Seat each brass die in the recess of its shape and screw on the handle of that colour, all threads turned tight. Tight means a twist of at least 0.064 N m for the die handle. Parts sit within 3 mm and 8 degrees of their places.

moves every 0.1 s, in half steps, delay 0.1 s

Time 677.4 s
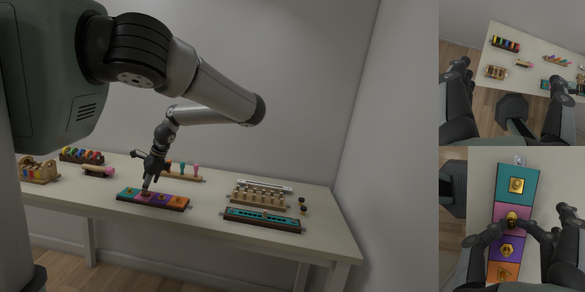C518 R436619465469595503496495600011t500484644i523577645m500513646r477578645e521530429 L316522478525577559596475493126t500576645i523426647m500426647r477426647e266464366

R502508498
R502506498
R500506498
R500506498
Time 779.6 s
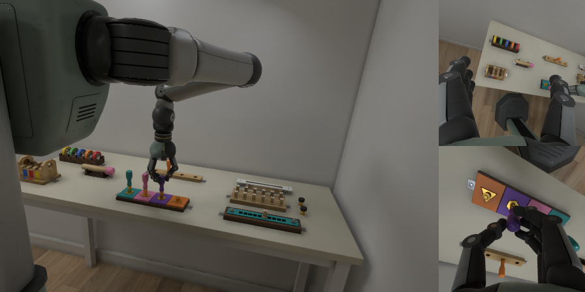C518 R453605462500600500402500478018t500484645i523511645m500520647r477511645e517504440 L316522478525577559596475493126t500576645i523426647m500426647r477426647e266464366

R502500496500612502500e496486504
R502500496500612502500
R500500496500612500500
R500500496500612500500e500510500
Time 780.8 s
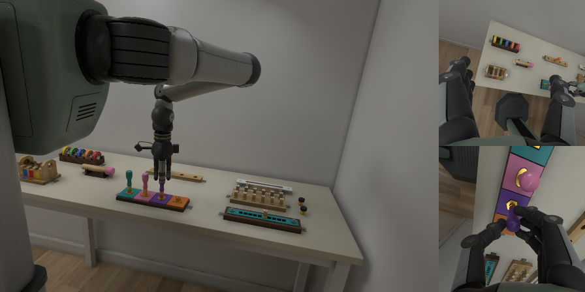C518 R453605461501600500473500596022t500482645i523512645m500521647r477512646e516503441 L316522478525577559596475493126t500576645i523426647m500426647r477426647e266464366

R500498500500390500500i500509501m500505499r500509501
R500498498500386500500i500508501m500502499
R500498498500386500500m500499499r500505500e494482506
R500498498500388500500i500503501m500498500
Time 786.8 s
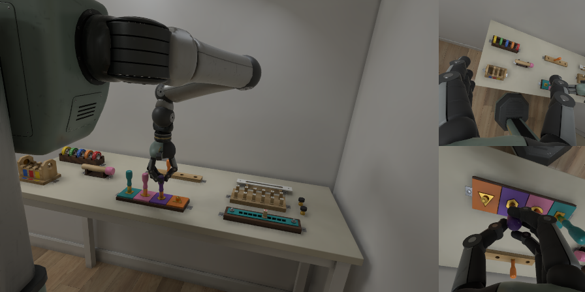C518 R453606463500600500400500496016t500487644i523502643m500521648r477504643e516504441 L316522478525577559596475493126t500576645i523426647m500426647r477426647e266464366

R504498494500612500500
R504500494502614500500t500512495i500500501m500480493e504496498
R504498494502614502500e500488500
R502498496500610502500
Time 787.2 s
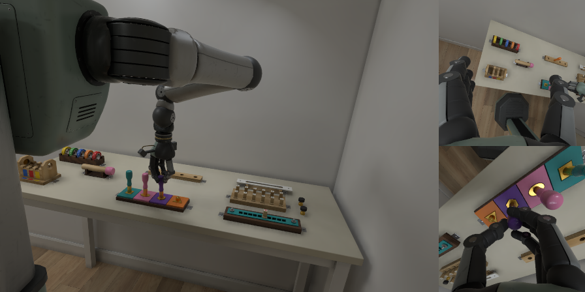C518 R453606462500600500430500572015t500488644i523501643m500520648r477504643e517505440 L316522478525577559596475493126t500576645i523426647m500426647r477426647e266464366

R500498496500580502500i500505502m500479492
R502498498500536500500t500510496i500507503
Rt500508497i500509504m500483494
R500498498
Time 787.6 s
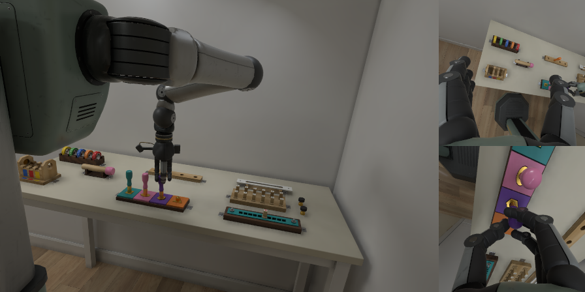C518 R454606462500600500479500598014t500489643i523497641m500521648r477504643e517505439 L316522478525577559596475493126t500576645i523426647m500426647r477426647e266464366

Rt500506497m500484494r500501500
Rt500503499i500504502m500492498
Rt500500499i500499500m500499500r500501500
Rt500499500i500500499m500499500
Ri500501500m500500499r500501500
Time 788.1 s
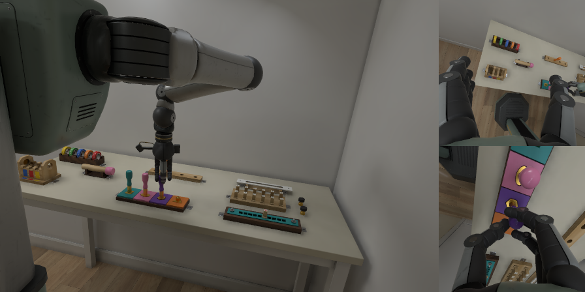C518 R454606462500600500479500598017t500488644i523498642m500524649r477505643e517505440 L316522478525577559596475493126t500576645i523426647m500426647r477426647e266464366

Rt500499500i500502500m500500499
Rt500498500i500503501m500501499r500502500
Rt500494500i500510502m500504499r500508501
Rt500489500i500517503m500506498r500514502
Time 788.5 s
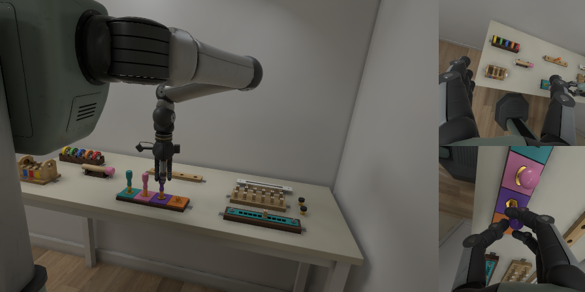C518 R454606462500600500479500598021t500487644i523499641m500525648r477506643e517505440 L316522478525577559596475493126t500576645i523426647m500426647r477426647e266464366

Rt500488501i500524504m500507499r500516503
Rt500490501i500519503m500503499r500512502
Rt500494501i500512502m500499500r500508501
Rm500497500
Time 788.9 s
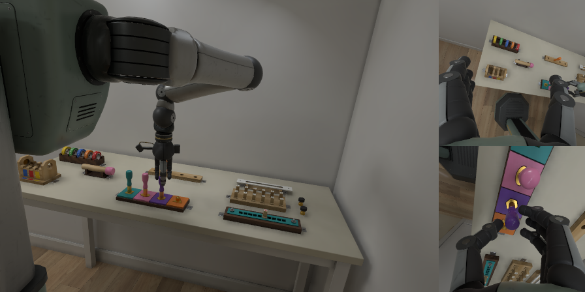C518 R454606462500600500479500598038t500475644i523521645m500531647r477522646e517505440 L316522478525577559596475493126t500576645i523426647m500426647r477426647e266464366

Ri500502501m500496500
Rm500496500
hold
R502496498m500498500
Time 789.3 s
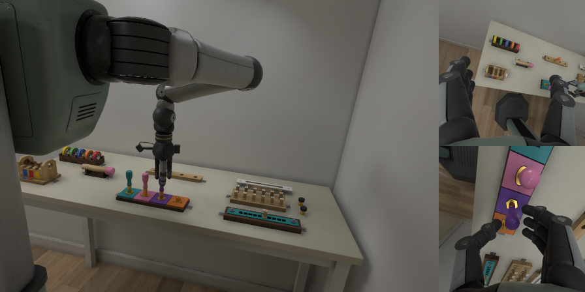C518 R454606462500600500479500598035t500473645i523525646m500527647r477525646e517505440 L316522478525577559596475493126t500576645i523426647m500426647r477426647e266464366

R502490498500490500500e500484502
R502484498500476500500e500480502
R500472500500448500500e502476500
R500460502500416500500e492450505
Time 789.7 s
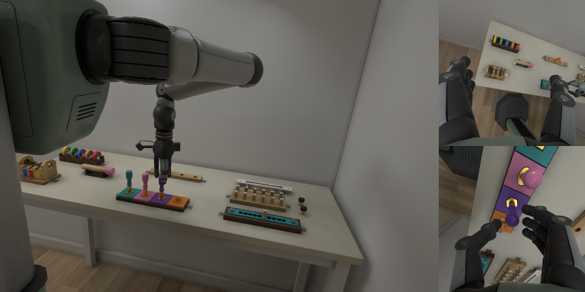C518 R454603462500600500466500594034t500473645i523525647m500526647r477525646e517503440 L316522478525577559596475493126t500576645i523426647m500426647r477426647e266463366

R499458518500398500500e485440511
R497466536500392498500e479458515
R496482556500394498500e472474520
R495494572500392500500e462478525
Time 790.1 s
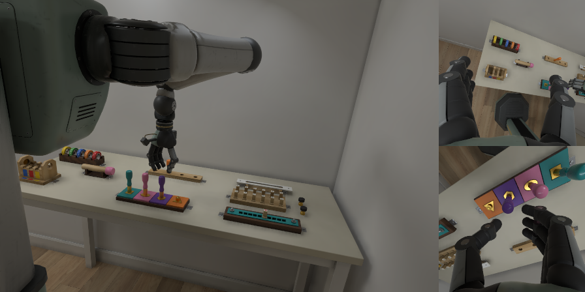C518 R453596467500600500411500546034t500473645i523525647m500525647r477525646e515493441 L316522478525577559596475493126t500576645i523426647m500426647r477426647e266464366

R492498580500394500500
R492502584500394500500
R492502586502394500500
R494502586502396498500
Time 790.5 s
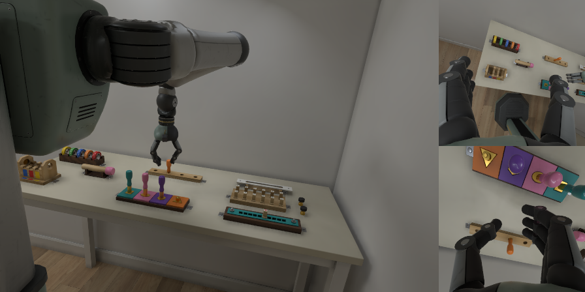C518 R451596485500600499405500470034t500473645i523525647m500525647r477525646e506489447 L316522478525577559597475493126t500576645i523426647m500426647r477426647e266464366

R494504588502392498500
R492508584502392500500
R492512580502392500500
R495516576502392498500
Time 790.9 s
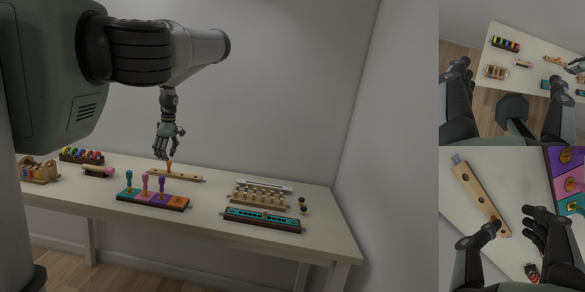C518 R449598504500600500455499411034t500473645i523525647m500525647r477525646e493488454 L316522478525577559597475493126t500576645i523426647m500426647r477426647e266464366

R495522568502392498500
R496524558502396500500e430524519
R499524546502410500500e451534514
R500518530502432500500e467542508
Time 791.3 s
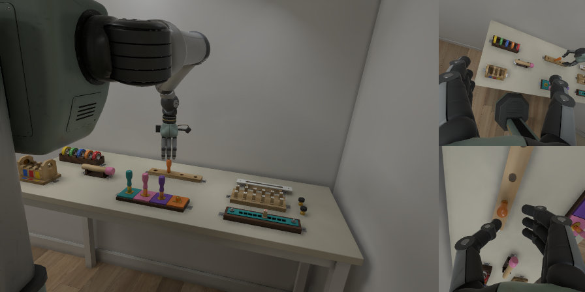C518 R447603519500600500530500405034t500473645i523525647m500525647r477525646e477490459 L316522478525577559596475493126t500576645i523426647m500426647r477426647e266464366

R501512514502460498500e480532505 Le500500504
R502504504502484500500
R502500498500496500500
hold
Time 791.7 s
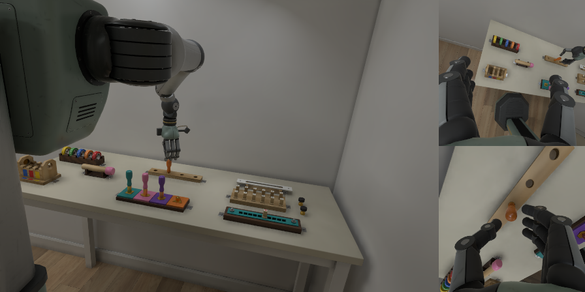C518 R447606522500600500553500415034t500473645i523525647m500525647r477525646e473496460 L316522478525577559596475493126t500576645i523426647m500426647r477426647e266463366

hold
R500504498
R500508500
R500514502e490528501
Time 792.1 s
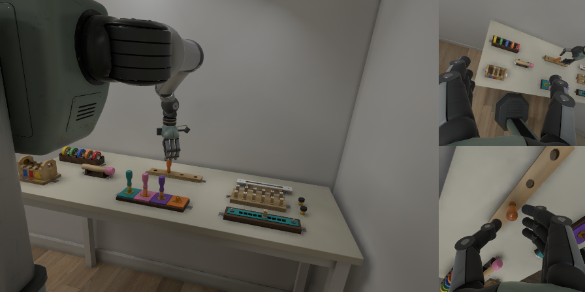C518 R447606522500600500553500415034t500473645i523525647m500525647r477525646e473496460 L316522478525577559596475493126t500576645i523426647m500426647r477426647e266463366

R500520502e488534499
R500524500e486534501
R502522498t500502500i500498500m500498500r500499500e488526501
R502520496t500505500i500495500m500495500r500495500e490522499
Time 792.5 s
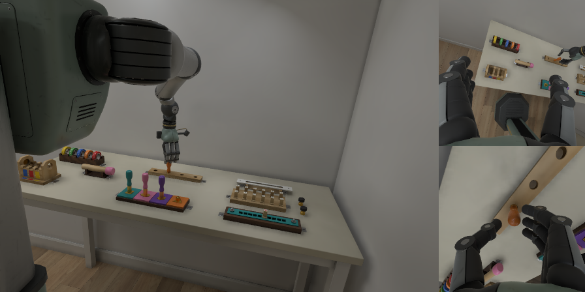C518 R447611523500600500553500415034t500473645i523525647m500525647r477525646e471502460 L316522478525577559596475493126t500576645i523426647m500426647r477426647e266463366

R502510498t500509500i500492500m500492500r500492500e492520501
R500504496t500510500m500490500r500490500
R502500496t500505500i500495500m500495500r500495500
Rt500500499i500495500m500500499r500495500
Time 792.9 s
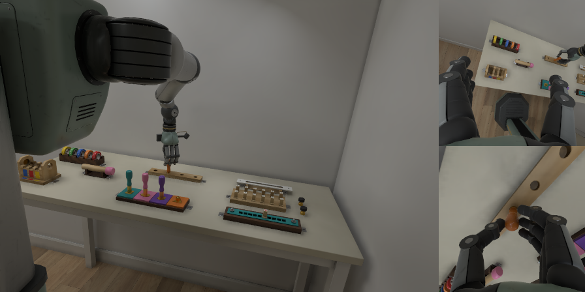C518 R447613523500600500553500415020t500481645i523518647m500519647r477517646e470505460 L316522478525577559596475493126t500576645i523426647m500426647r477426647e266463366

Rt500502499i500499500m500497499r500501500
Rt500506498i500499499m500495498r500499499
Rt500508498i500499499m500494499r500499499
hold
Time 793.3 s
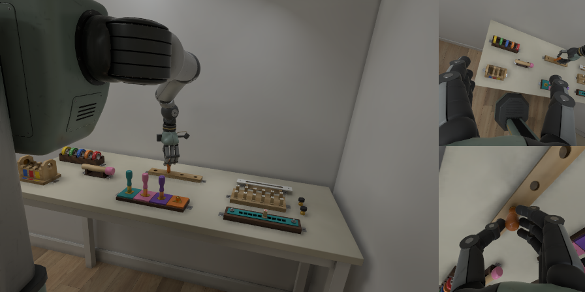C518 R447613523500600500553500415020t500482645i523515646m500519647r477515646e470505460 L316522478525577559596475493126t500576645i523426647m500426647r477426647e266463366

R500490496r500498500
R502478496i500498500m500492498
R504464494m500491497
R507454486500496500500
